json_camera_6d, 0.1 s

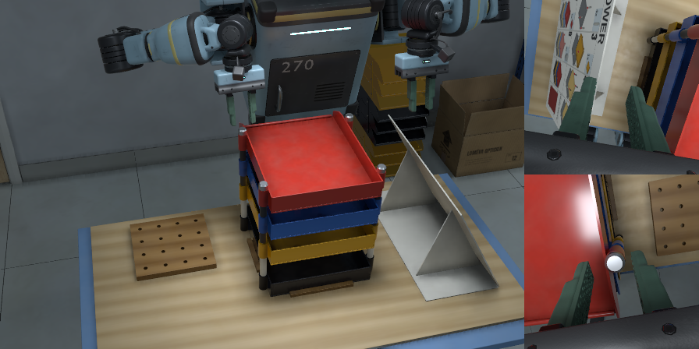R -46 -133 1630, 7 92 39, -96 17 -22, 37. L 365 -161 1571, 7 92 39, -97 15 -18, 30. Base. Camera 1240, 0 -80 -60
{"right": {"position": [-0.046, -0.133, 1.630], "rotation": [0.270, 0.354, -0.895, -0.960, 0.168, -0.223], "gripper": 0.037}, "left": {"position": [0.365, -0.161, 1.571], "rotation": [0.223, 0.363, -0.905, -0.972, 0.150, -0.179], "gripper": 0.030}, "base": [0.000, 0.000, 0.000]}

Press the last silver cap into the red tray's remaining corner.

{"right": {"position": [-0.043, -0.168, 1.604], "rotation": [0.271, 0.360, -0.893, -0.960, 0.172, -0.222], "gripper": 0.037}, "left": {"position": [0.365, -0.161, 1.571], "rotation": [0.223, 0.363, -0.905, -0.972, 0.150, -0.179], "gripper": 0.030}, "base": [0.000, 0.000, 0.000]}
